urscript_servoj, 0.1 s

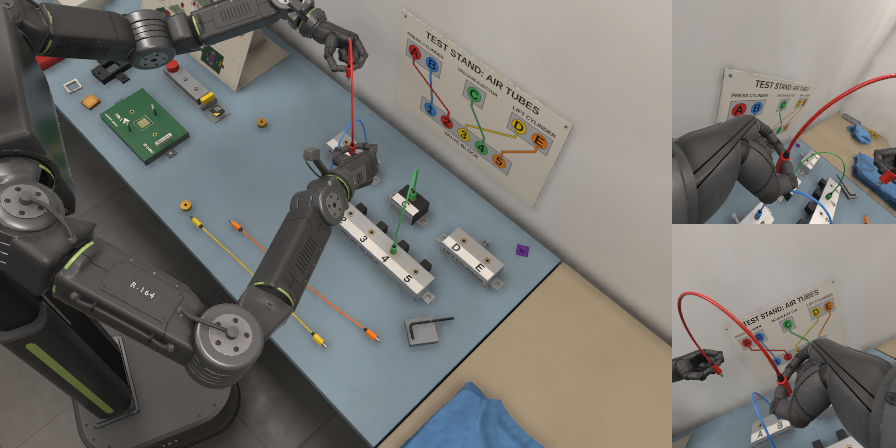R joints 60 50 -80 98 -146 13 -70, 600 -89 291, 15 88 -45, 99 -17 0, 3, tips 15 28 91, 15 49 91, 6 38 54, -8 35 48, -19 35 44. L joints 47 14 -17 55 82 -61 6, 669 86 291, -16 -88 -45, -98 17 0, 2, tips 15 -29 90, 15 -49 91, 5 -38 53, -8 -36 47, -18 -35 43. Torso joints 870. Base. Camera 305 -760 1235, 19 48 -86, 93 -38 -1
servoj([1.0453, 0.8698, -1.3920, 1.7071, -2.5416, 0.2321, -1.2245]) # right
rq_move(246) # right
set_thumb([0.015, 0.028, 0.091]) # right
set_index([0.015, 0.049, 0.091]) # right
set_middle([0.006, 0.038, 0.054]) # right
set_ring([-0.008, 0.035, 0.048]) # right
set_little([-0.019, 0.035, 0.044]) # right
servoj([0.8138, 0.2511, -0.2928, 0.9662, 1.4321, -1.0727, 0.1131]) # left
rq_move(248) # left
set_thumb([0.015, -0.029, 0.090]) # left
set_index([0.015, -0.049, 0.091]) # left
set_middle([0.005, -0.038, 0.053]) # left
set_ring([-0.008, -0.036, 0.047]) # left
set_little([-0.018, -0.035, 0.043]) # left
set_torso([0.870])
set_base([0.000, 0.000, 0.0000])

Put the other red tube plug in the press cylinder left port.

servoj([1.0368, 0.8668, -1.3879, 1.7030, -2.5480, 0.2297, -1.2243]) # right
rq_move(255) # right
set_thumb([0.015, 0.032, 0.089]) # right
set_index([0.016, 0.046, 0.089]) # right
set_middle([0.006, 0.038, 0.053]) # right
set_little([-0.018, 0.035, 0.044]) # right
servoj([0.8117, 0.2479, -0.2863, 0.9615, 1.4284, -1.0745, 0.1067]) # left
rq_move(255) # left
set_thumb([0.016, -0.037, 0.086]) # left
set_index([0.016, -0.042, 0.088]) # left
set_ring([-0.008, -0.035, 0.047]) # left
set_torso([0.846])
